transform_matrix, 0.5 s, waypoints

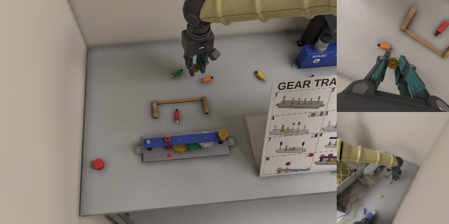R 899 -25 67, 0 -1 -100, 2 100 -1, 23. Camera 392 237 829, 44 -14 -89, -34 -94 -2
matrix: -1.000 0.020 -0.002 0.899 0.020 1.000 -0.013 -0.025 0.002 -0.013 -1.000 0.067; gripper: 0.023

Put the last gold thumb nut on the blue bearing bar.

matrix: -0.812 -0.584 -0.005 0.824 -0.584 0.812 -0.015 0.061 0.013 -0.009 -1.000 0.088; gripper: 0.014
